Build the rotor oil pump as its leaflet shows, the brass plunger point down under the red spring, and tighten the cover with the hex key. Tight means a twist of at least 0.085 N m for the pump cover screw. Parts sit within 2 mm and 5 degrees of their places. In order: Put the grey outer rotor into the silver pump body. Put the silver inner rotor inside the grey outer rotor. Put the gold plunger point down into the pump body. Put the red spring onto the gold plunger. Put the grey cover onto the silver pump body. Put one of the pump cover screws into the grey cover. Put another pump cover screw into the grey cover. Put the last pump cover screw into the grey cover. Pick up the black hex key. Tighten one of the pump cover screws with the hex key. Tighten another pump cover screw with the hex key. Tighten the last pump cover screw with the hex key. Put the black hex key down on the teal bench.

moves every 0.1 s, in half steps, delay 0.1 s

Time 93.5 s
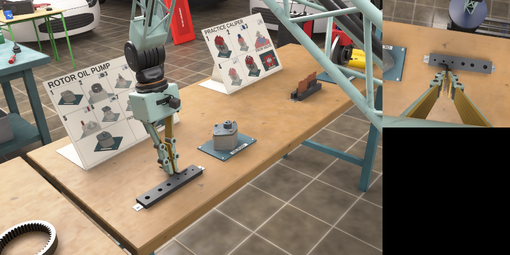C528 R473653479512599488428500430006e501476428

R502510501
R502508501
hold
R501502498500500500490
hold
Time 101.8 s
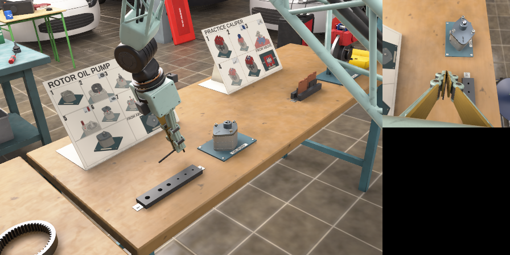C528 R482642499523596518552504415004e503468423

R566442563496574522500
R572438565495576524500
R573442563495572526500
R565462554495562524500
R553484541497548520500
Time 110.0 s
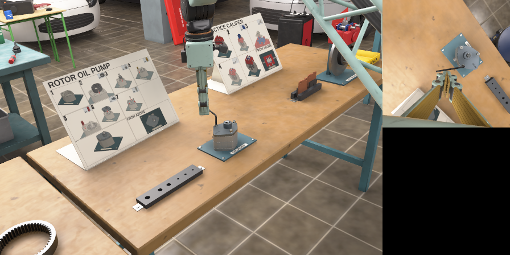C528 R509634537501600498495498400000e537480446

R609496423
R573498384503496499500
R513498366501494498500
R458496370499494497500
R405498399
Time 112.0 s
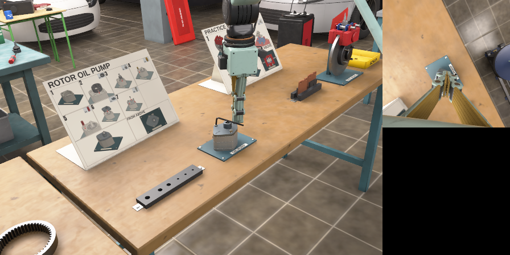C528 R523633506498600502514503401000e542458431

R367500468495494496500
R366502517494496498500
R395504547494496500500
R436502553
R470500534
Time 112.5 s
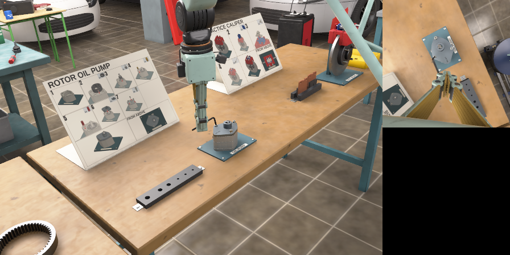C528 R494633509502600500518499402000e524466431

R489502513
hold
hold
R500488500
R504476501500500500520
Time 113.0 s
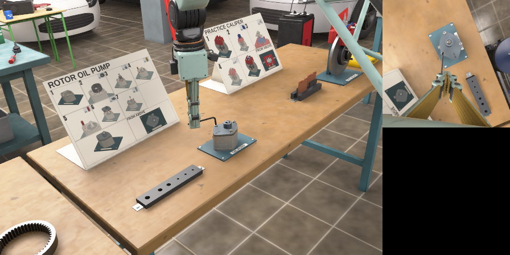C528 R493633511500600500518500402000e524466432

R513468505501500496500
R527472514501500492500
R544484525503500486500
R555496535502500482500
R547504530502500484500
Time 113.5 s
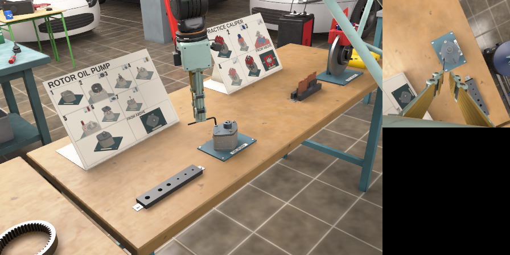C528 R502627516508600501518500402020e526465432

R531504520503500486500
R516502508
hold
hold
hold
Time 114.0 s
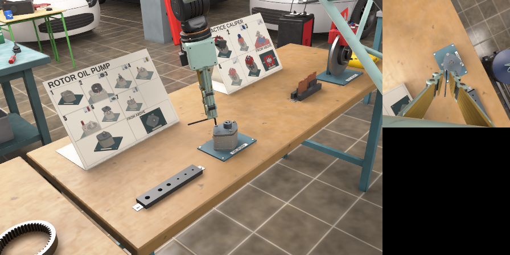C528 R506627518514599502518500402020e526466433

hold
hold
hold
R504508501499492502500
R508518501499486504500
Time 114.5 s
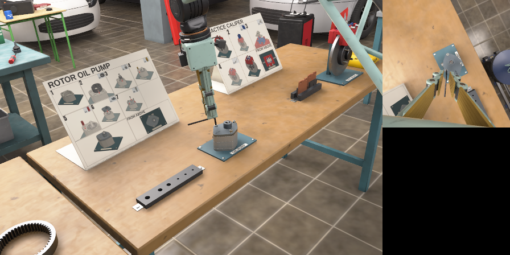C528 R507628518514599503520500402020e526466433

R506522500
R502518501
R499510502
R500504500
hold
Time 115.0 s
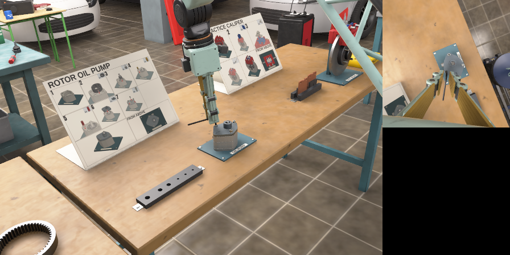C528 R507632518513599503524500403020e527468435

R500500500500498500480
hold
hold
hold
hold
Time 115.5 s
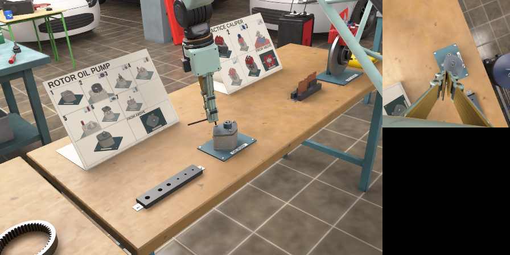C528 R507632518513599503525500403004e527468434

hold
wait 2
R501500503500514506500
R503500503498530512500
R505500504499546515500
R504502506500558511500
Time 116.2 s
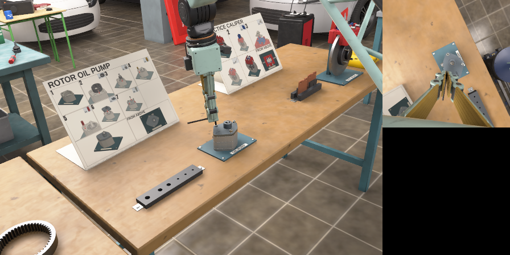C528 R508632519504600500503500400004e532468436

R505502504502562507500
R503502503500562504500
R503502503502562501500
R501502503501562498500
R501502503500562500500
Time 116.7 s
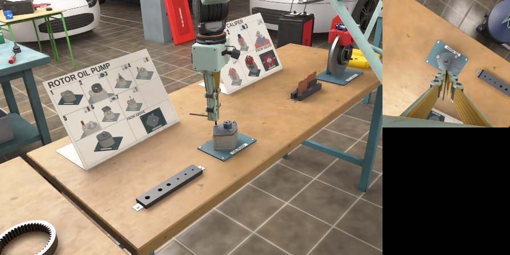C528 R509632520500600500451500413004e534468437

R503502503500562500500
R503502503500564500500
R503502503498562499500
R504502501500550500500
R502502501500536500500
